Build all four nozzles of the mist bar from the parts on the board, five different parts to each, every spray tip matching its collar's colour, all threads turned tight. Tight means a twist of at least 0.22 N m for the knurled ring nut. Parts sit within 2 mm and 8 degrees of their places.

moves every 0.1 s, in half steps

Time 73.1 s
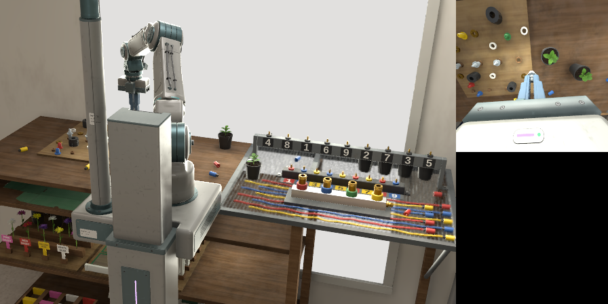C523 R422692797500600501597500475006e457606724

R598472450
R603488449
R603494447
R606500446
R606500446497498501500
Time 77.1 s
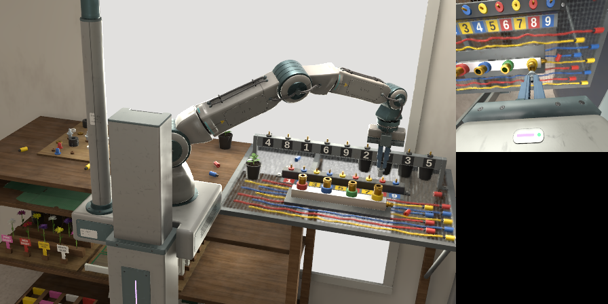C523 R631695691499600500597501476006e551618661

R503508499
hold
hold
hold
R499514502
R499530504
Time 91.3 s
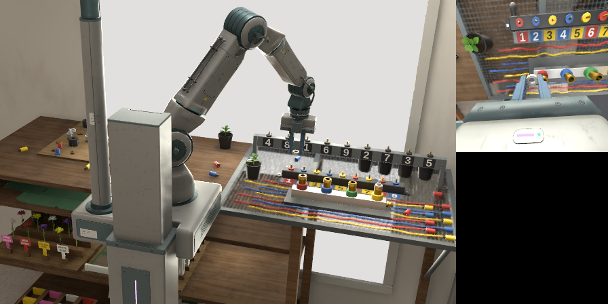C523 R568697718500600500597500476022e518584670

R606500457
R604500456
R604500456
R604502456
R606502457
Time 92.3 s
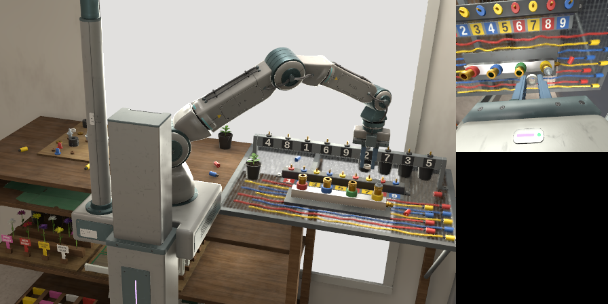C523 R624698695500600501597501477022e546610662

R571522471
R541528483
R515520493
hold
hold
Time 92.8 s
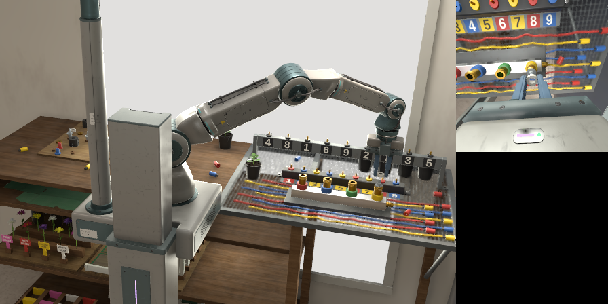C523 R632702692500600501597500477022e552621662

R499500502
R499502502
R499512502
R497522501
R497530501
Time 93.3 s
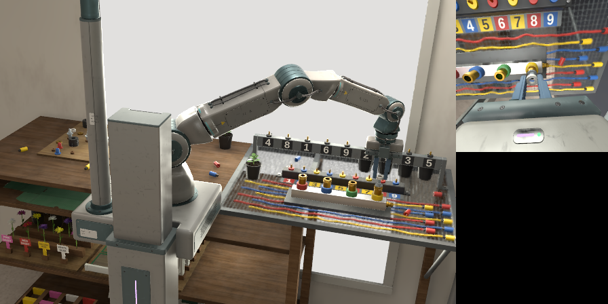C523 R631706692500600501597500477022e552622662

R499530502
R499526502
R499522502
R500512500
R500504500
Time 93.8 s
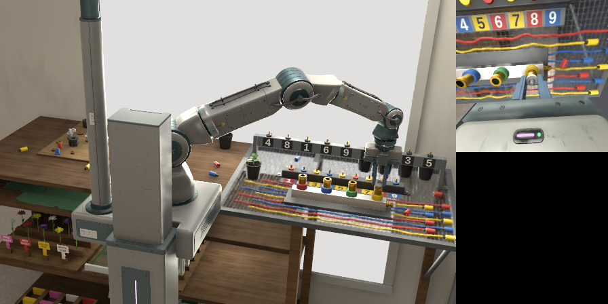C523 R631711692500600501597500477022e553624663

hold
hold
R500502500500500500512
hold
hold
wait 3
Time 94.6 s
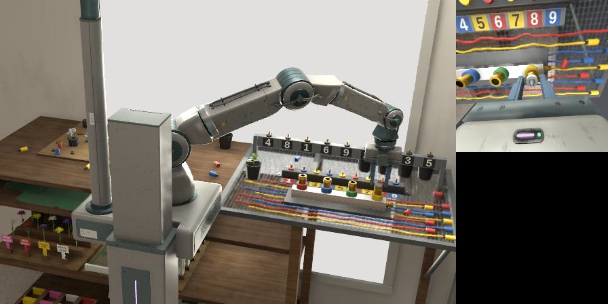C523 R631711692500600501597500477034e553624663

R500478500
R495458502
R469442514e476448495
R439442526e464426495
R414458536
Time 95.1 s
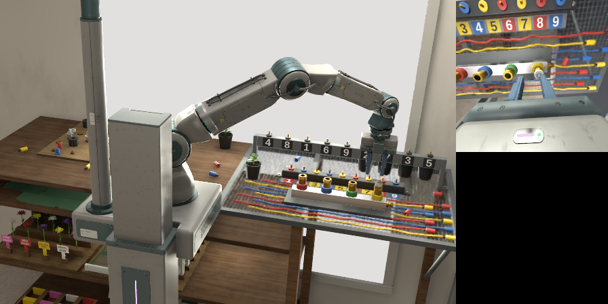C523 R625701695500600501597500477034e549614662

R401480542
R395496546
R393498545
R393498545
R393498545
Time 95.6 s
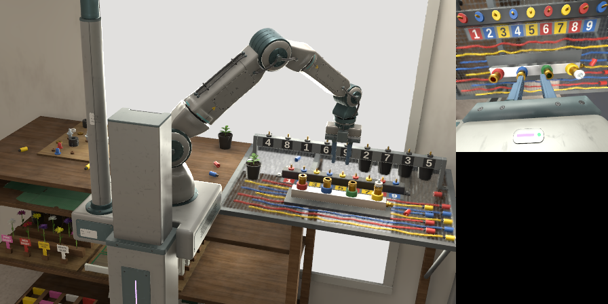C523 R598698706501600500597499476034e534596665

R393500545
R393500545
R393498545
R393498545
R396498544
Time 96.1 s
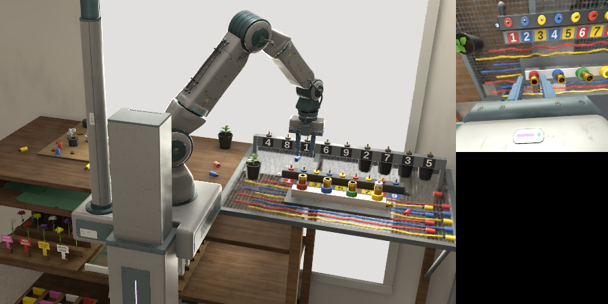C523 R573698716501600500597499476034e520586670

R396500544e456476515
R393500545e458480514
R393500545
R393498545
R393498545
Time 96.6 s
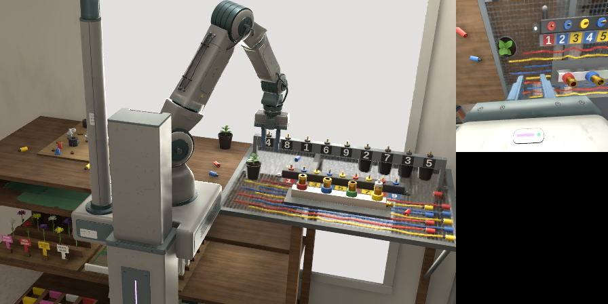C523 R542698729501600500597500476034e508580675

R393500545
R395500546
R395500546
R394500543
R394500543
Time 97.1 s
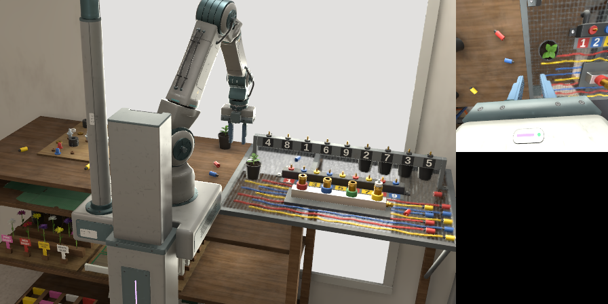C523 R514698741500600500597500476034e496578681

R395500546
R395500546
R393500545
R393500545e470508534
R393500545e471510536
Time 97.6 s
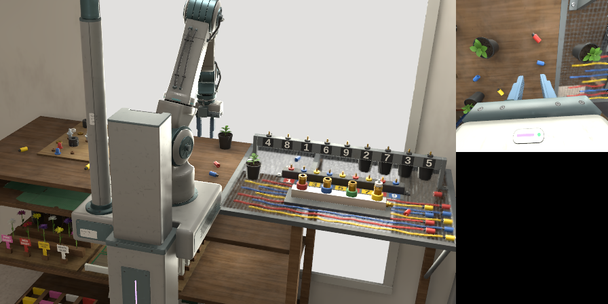C523 R486698752500600500597500476034e487579690

R396500544e469514537
R395500546
R393500545
R393500545
R394500543
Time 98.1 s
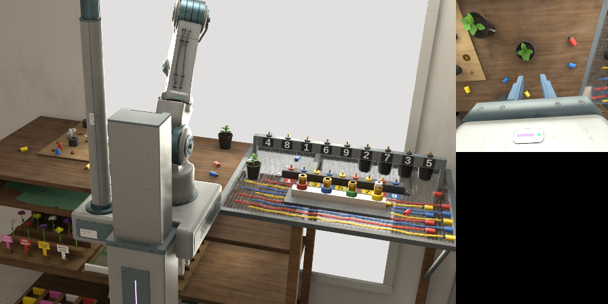C523 R458698764500600500597500476034e477583700

R395500546
R395502546
R393502545
R394506543
R396514544e449544545
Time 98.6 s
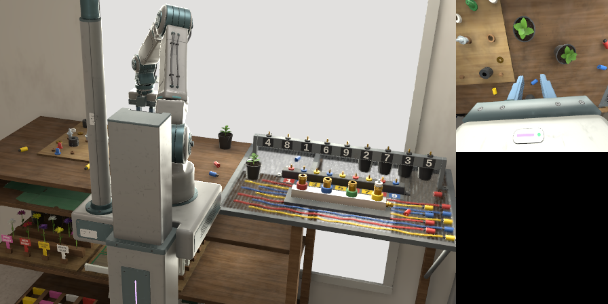C523 R430699775500600500597500476034e464591711

R400528543e447554548
R405542541503500499500e445562550
R421564532
R440580524
R467576513
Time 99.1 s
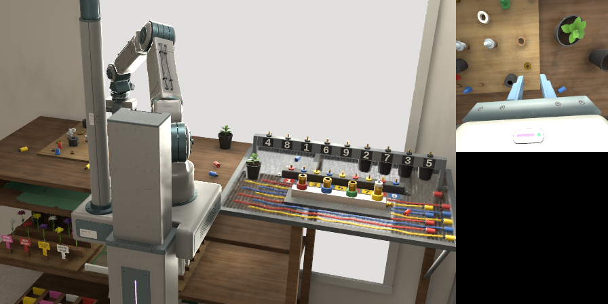C523 R407712785501600500597499476034e450608724

R485556505
R497528501
hold
R502502501
hold
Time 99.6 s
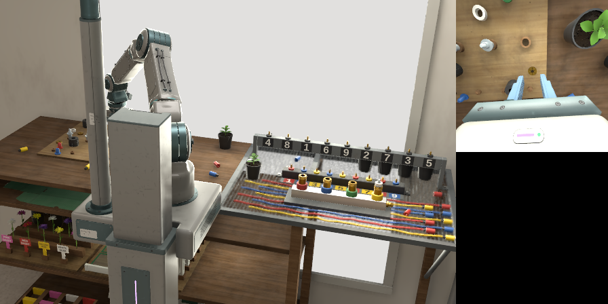C523 R405720786500600500597500476034e448612726

hold
hold
R500512500
R501530498
R501546498
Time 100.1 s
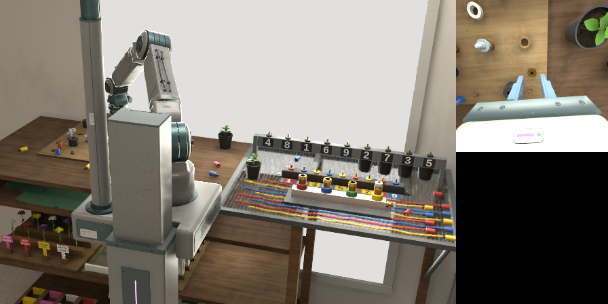C523 R406723785500600500597500476034e447614727

R500552500
R500544500
R502530501
hold
R501504498
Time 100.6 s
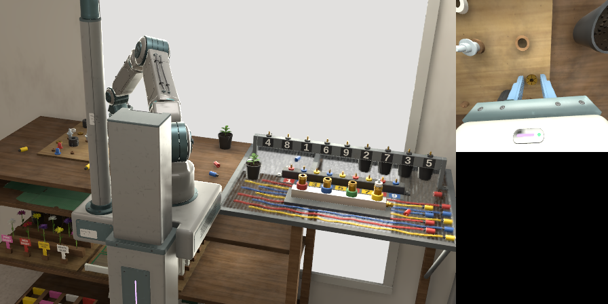C523 R406732786500600500597500476034e446619730

hold
R500500500
R500498500500500500484
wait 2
R500500500
hold
R500500500500500500494
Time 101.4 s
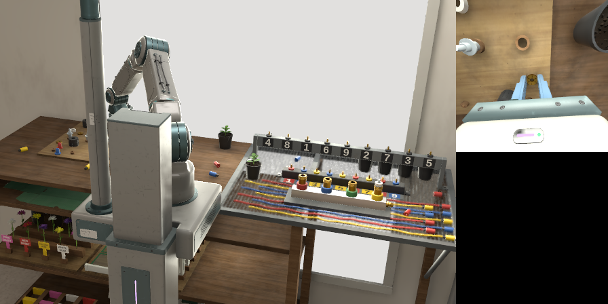C523 R406732785500600500597500476023e446619730

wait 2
R500486500
R500468500
R500440500
R504416500
R515400495
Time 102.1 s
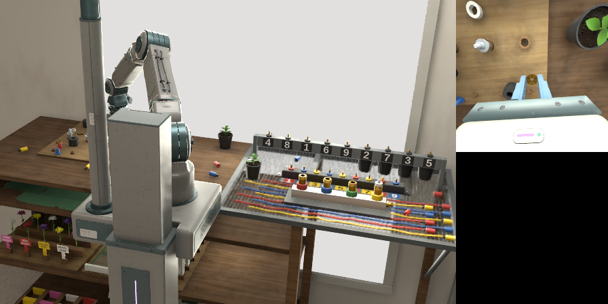C523 R406721785500600501597500476023e447612726

R530396488
R551406479
R572422469e557436457
R589448463
R601468459497500501500
